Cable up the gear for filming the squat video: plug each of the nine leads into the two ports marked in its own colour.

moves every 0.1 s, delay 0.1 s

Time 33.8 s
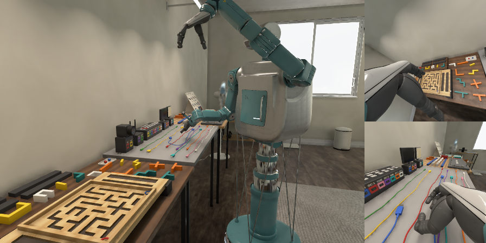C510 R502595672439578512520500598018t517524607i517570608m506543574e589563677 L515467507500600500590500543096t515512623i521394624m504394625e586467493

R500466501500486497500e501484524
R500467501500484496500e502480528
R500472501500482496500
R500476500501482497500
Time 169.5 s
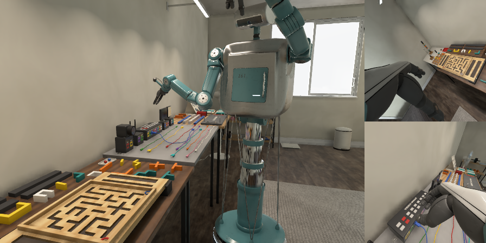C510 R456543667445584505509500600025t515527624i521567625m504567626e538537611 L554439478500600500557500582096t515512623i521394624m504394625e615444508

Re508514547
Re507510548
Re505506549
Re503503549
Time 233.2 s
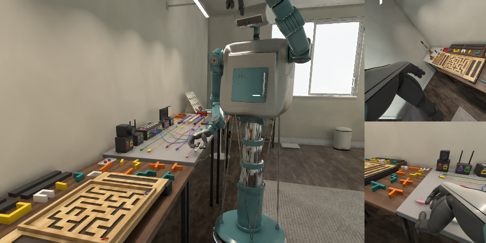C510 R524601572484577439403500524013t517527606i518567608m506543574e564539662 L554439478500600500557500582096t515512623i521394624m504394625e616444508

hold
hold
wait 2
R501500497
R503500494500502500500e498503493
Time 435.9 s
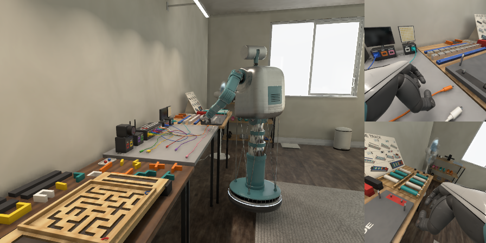C510 R640564902459591511527500596009t518530606i518564608m506543574e712558848 L556600773523578558593501463012t517472606i517434607m506456574e583532672

L501502503i500499500e495501503
L502504507e498506504
L504507512e499513508
L506510517e499518512
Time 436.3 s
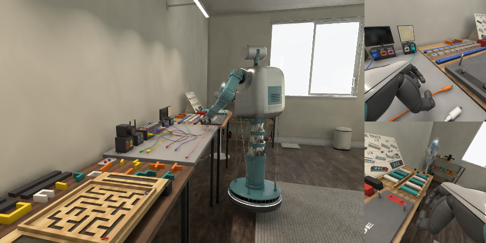C510 R640564901459591511527500596009t518530606i518564608m506543574e712558848 L556602775523578559593501463013t517473607i517433608m506456574e582534674

L508513521e500522515
L508514522e501523516
L508513520e502521515
L506512516e503517513
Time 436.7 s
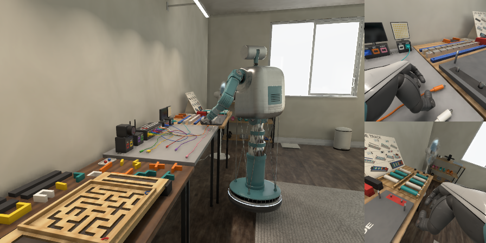C510 R640564901459591511527500596009t518530606i518564608m506543574e712558848 L559607783523578559593501463013t517473607i517433607m506456574e582544680

L504510511e503513510
L502509507e503509507
L501506503e502505504
L501503501e502502502
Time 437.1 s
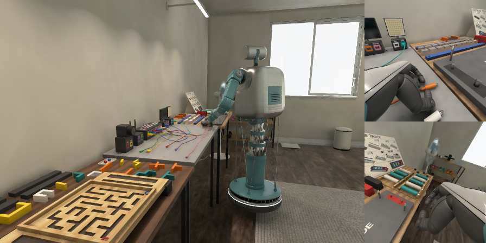C510 R640564902459591511527500596009t518530606i518564608m506543574e712558848 L561611788523578559593501463013t517473607i517433607m506456574e583548684

L501503500e501501501
Lt500501500e501501501
hold
hold
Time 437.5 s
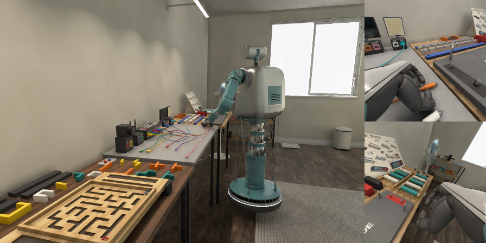C510 R640564901459591511527500596009t518530606i518564608m506543574e712558848 L561611788523578559593501463012t518473606i518433607m506456574e583548684

Lt499501501
Lt500497501i500503501
Lt500496501i500504501
Li501505500
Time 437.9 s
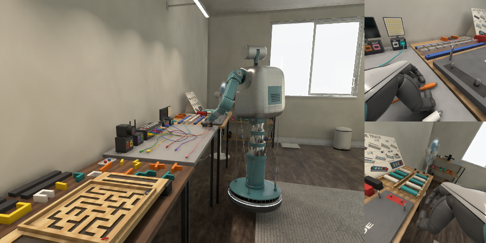C510 R640564901459591511527500596009t518530606i518564608m506543574e712558848 L561611788523578559593501463011t518472606i518435608m506456574e583548684

L500502500499500499500t499497500i500505500
Li500505500
L500502499t499498500i500505500
L501502499500500500500t500497500i501505500
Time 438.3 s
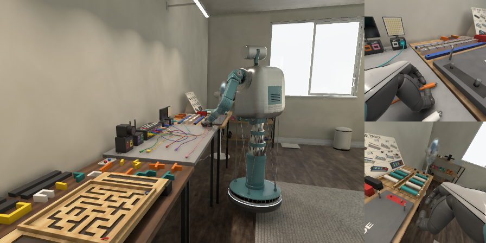C510 R640564902459591511527500596009t518530606i518564608m506543574e712558848 L561611788523578558593500463005t518468606i518440608m506456574e583548684

Lt500497500i501505500
Lt499498500i500501500
Lt500491496i501508496m500500498
Lt501483490i503515490m500500497
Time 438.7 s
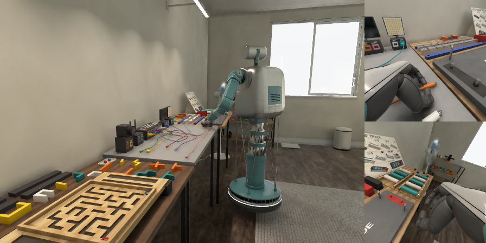C510 R640564901459591511527500596009t518530606i518564608m506543574e712558848 L561611788523578558593500463001t518466606i519444608m506456574e583548684

Lt502479487i504519487m500500497
Li504519487m500500497
L500500499m500500497
L500498500i504520486m500500497
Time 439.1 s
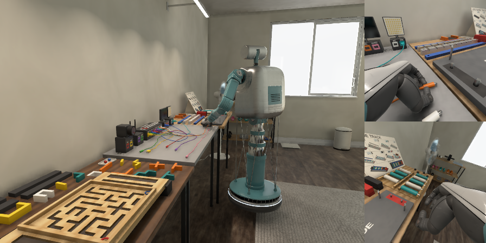C510 R640564901459591511527500596009t518530606i518564608m506543574e712558848 L561611788523578558593500463000t518465606i519444608m506456570e583548684

L500493500m500500497
L500488500t502484490i503516489m500500497
L500484500t501488493i502513492m500500497
L500484500t501491495i502510494m500500497
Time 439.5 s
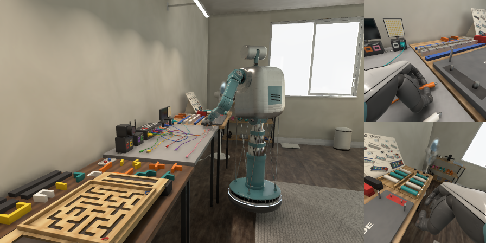C510 R640564901459591511527500596009t518530606i518564608m506543574e712558848 L561608788523578558593500463000t518465606i519444608m506456566e581546683

L500487500m500500497
L500492500m500499498
hold
L500499500
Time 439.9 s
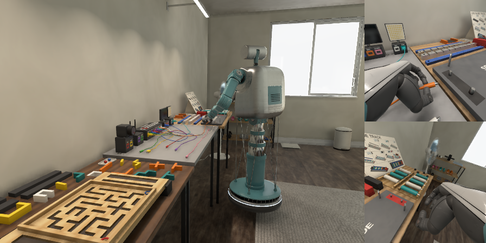C510 R640564902459591511527500596009t518530606i518564608m506543574e712558848 L561603788523578558593500463000t518465606i521444608m506456563e580544682

hold
hold
L498497499501499500500
L496494498502497500500
L494490498504494499500
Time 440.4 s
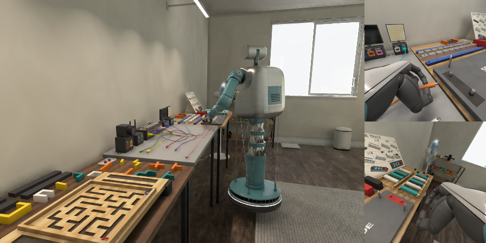C510 R640564902459591511527500596009t518530606i518564608m506543574e712558848 L560602787522577560593500464000t518465606i521444608m506455563e581543681

L491487496506491499500
L487482495508488500500
L486480494509486500500
L485481493509484500500
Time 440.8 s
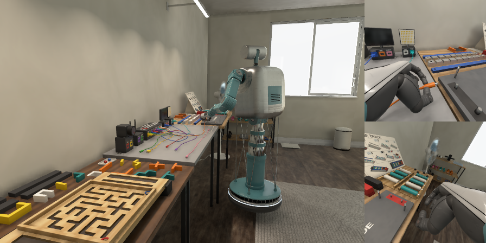C510 R640564901459591511527500596009t518530606i518564608m506543574e712558848 L555594786512570570598502480000t518465606i521444608m506455563e591546678

L484483493508484501500
L483485493507484502500
L483487493506483502500
L483489493505483502500
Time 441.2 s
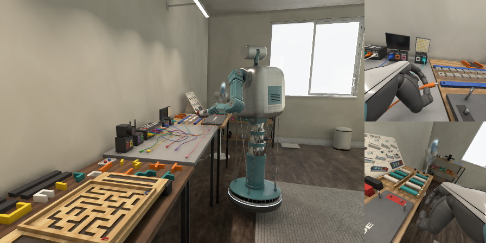C510 R640564901459591511527500596009t518530606i518564608m506543574e712558848 L546587783491561578600505508000t518465606i521444608m506455563e605552681

L484490494505483503500
L484490494505484503500t503490495e528517521
L483490493505484503500e524516522
L483492493504483504500e517515522
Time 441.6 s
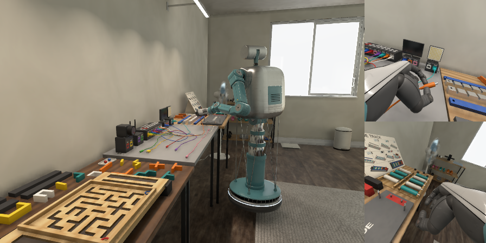C510 R640564902459591511527500596009t518530606i518564608m506543574e712558848 L539583780472556578596507529000t518465606i521444608m506455563e617559689

L482494493502482504500e509514522
L482496493500483503500e502513521
L481499493499483502500e496512521
L481501493498482501500e491512521
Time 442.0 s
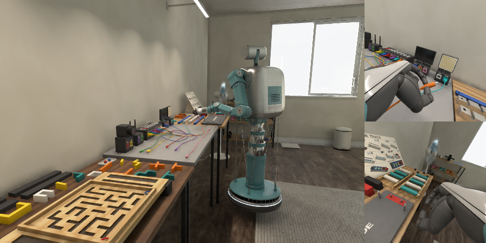C510 R640564902459591512527500596009t518530606i518564608m506543574e712558848 L529581776448553567583512555001t519465606i521444608m506455563e618564698

L480502493497482500500e486512522
L480503492496482500500e483511522
L480503492496482500500e480510522
L480502492496482499500e478509523
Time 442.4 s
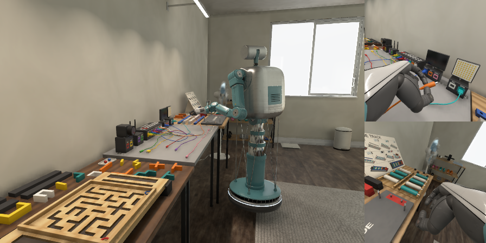C510 R640564902459591511527500596009t518530606i518564608m506543574e712558848 L522582773434556551568514572001t519465606i521444608m506455563e612569707

L480502493496482499500e476507523
L480503493496482499500e474505523
L479504492496482498500e473504524
L478506492495483496500e476503526
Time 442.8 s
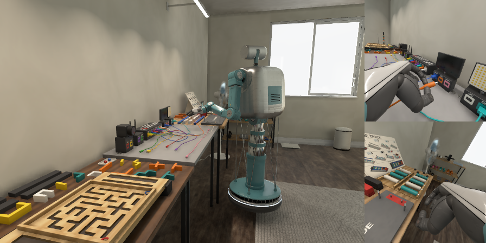C510 R640564901459591511527500596009t518530606i518564608m506543574e712558848 L512584768425559529547518586001t519465606i521444608m506455563e601571717

L476509492495484494500
L475512491494485492500t502488493i500512492
L474515489493486490500t502490495i500510494
L473517489493486488500t502488494i500512493
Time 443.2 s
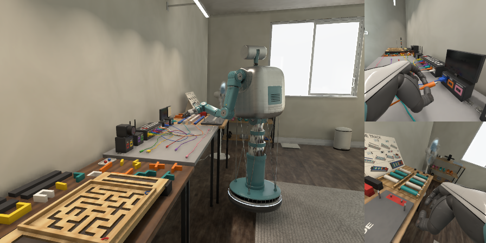C510 R640564902459591511527500596009t518530606i518564608m506543574e712558848 L500590763429571503527523594001t519465606i521444609m506455563e591571730

L472518489494486488500t502486493i501514491
L473517491495488489500t502484490i500516488
L474516493496490490500t503482489i501518487
L477515496497492492500t503480488i503519486
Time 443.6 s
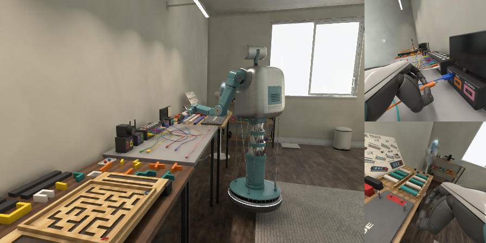C510 R640564901459591511527500596009t518530606i518564608m506543574e712558848 L489598759442580487514526595000t520465606i519444608m506455563e579567743

L481514499498494495500t503480487
L485511501
L488508501i504519486
L492505502500500499500t502481488i504518487
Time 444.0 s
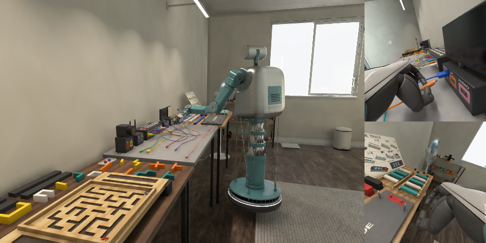C510 R640564902459591511527500596009t518530606i518564608m506543574e712558848 L484602759445582483511527596000t520464606i519444608m506455563e572562749

L496504502t501485492i503514490m500499499
L498502501t500490495i502511493m500499498
Lt500491496i502509495m500500499
Li501510494
